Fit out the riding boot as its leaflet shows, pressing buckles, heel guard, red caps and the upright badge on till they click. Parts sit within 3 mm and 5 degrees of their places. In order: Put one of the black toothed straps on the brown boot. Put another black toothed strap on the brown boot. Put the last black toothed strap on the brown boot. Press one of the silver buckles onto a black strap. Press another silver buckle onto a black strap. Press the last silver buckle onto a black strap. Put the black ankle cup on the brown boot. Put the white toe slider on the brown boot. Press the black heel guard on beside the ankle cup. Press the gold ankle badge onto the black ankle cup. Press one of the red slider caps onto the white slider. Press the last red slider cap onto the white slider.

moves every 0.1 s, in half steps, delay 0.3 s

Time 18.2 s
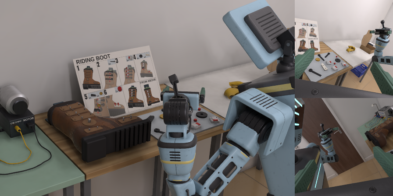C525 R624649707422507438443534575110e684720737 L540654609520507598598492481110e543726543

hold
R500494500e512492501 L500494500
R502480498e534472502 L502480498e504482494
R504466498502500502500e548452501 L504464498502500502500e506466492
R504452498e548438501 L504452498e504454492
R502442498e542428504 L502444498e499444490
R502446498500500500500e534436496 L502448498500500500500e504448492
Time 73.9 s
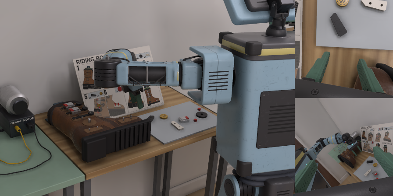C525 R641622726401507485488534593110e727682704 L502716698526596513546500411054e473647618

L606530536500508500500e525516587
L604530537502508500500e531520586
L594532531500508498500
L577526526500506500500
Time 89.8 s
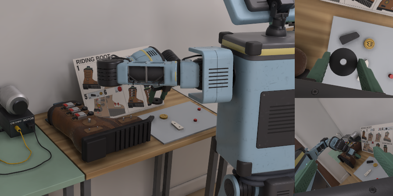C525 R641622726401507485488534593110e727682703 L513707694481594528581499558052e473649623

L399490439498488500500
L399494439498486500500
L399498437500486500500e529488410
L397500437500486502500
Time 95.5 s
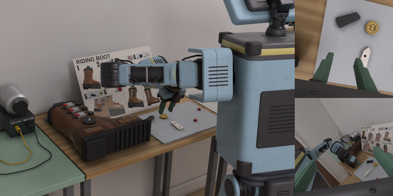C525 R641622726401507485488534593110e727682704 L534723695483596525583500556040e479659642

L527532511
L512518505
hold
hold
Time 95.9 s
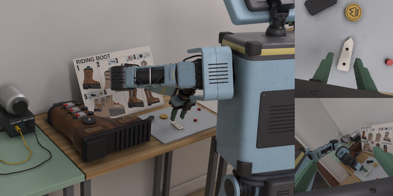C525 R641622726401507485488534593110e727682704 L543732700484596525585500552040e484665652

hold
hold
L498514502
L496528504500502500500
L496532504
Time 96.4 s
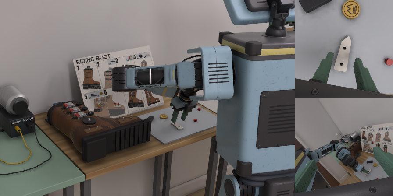C525 R641622726401507485488534593110e727682704 L544733700485596525585500552040e486667653

L496526506e504504504
L498516504
L498508504
hold
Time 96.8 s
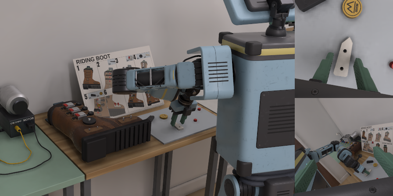C525 R641622726401507485488534593110e727682704 L544739701485596525586500552040e486669653

L500502500
L500500500500500500475
hold
hold
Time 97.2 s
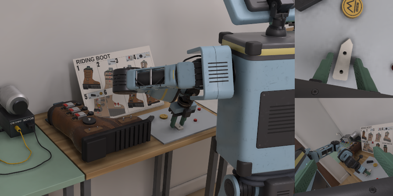C525 R641622726401507485488534593110e727682704 L543741702485596525586500552040e487669653

hold
hold
hold
L500484500500500500490
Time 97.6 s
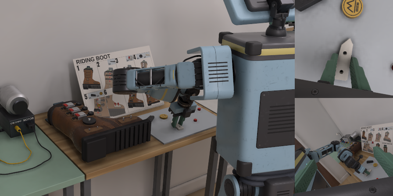C525 R641622726401507485488534593110e727682704 L543741702485596525586500552025e487669653

L498464498
L485446489500508500500
L469436478498520500500
L448428465498538500500
L438428455498554498500
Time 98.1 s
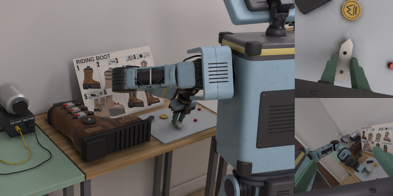C525 R641622726401507485488534593110e727682704 L543735701485596525586500551024e486668653

L433432451498562498500
L431436450498562500500
L431444452500560500500
L431452452500558498500
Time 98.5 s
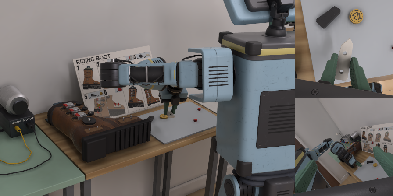C525 R641622726401507485488534593110e727682704 L532720693494596528598500521024e476656636

L431460450498558498500
L429468448498556500500
L427476450500556500500
L425488448500558500500e526494425
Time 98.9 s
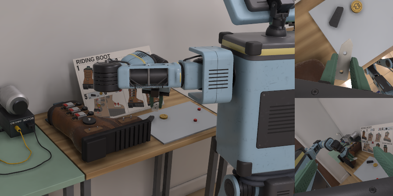C525 R641622726401507485488534593110e727682704 L517708683507596528597499478024e473645606

L425496446498558500500
L429504448498554498500
L433506453500548498500
L450518465500536500500
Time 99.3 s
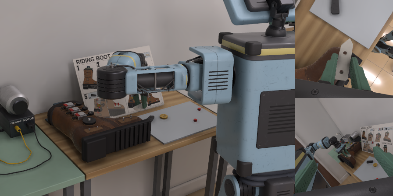C525 R641622726401507485488534593110e727682704 L501704671518596523580500440024e478641585

L469522476500522502500
L483516487500510502500
hold
hold
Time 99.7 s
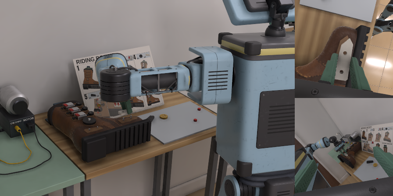C525 R641622726401507485488534593110e727682704 L488706662524595517558500419024e481640578

hold
L509504512
L517506521500502500500
L515508519
L511508511
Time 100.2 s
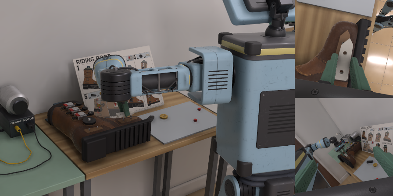C525 R641622726401507485488534593110e727682704 L487707661524596516556500417024e481640578

L504510504
L502512500
L500516500
L500518500
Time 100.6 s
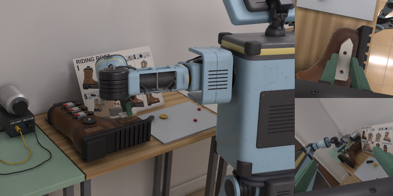C525 R641622726401507485488534593110e727682704 L490709665524596516555500417024e480641582

L500524500
L500528502
hold
hold
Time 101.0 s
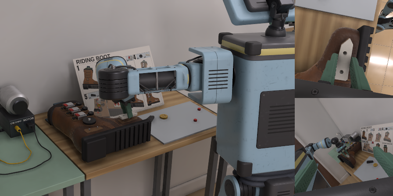C525 R641622725401507485488534593110e727682704 L490711664524596516555500417024e480641582

hold
hold
L500504502498500498510
L500498500498500498506
